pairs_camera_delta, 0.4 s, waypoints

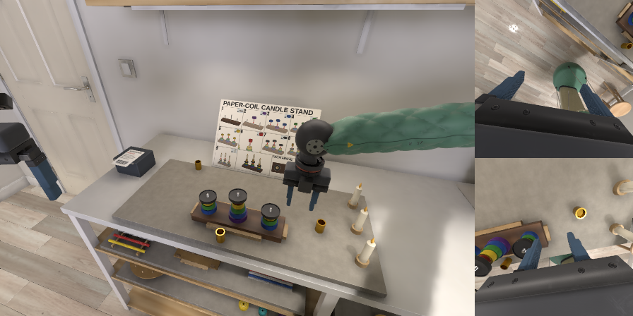R 179 128 630, -1 84 55, 95 17 -25, 51. L -376 59 379, 0 83 55, 100 -2 3, 110. Camera 586, 0 -83 -55

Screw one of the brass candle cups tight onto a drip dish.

R: position x=+72 y=+30 z=+17 rotation rx=+0.0 ry=+0.1 rz=-0.3 grip=-8 | L: position x=-1 y=+0 z=+0 rotation rx=-0.1 ry=+0.0 rz=+0.0
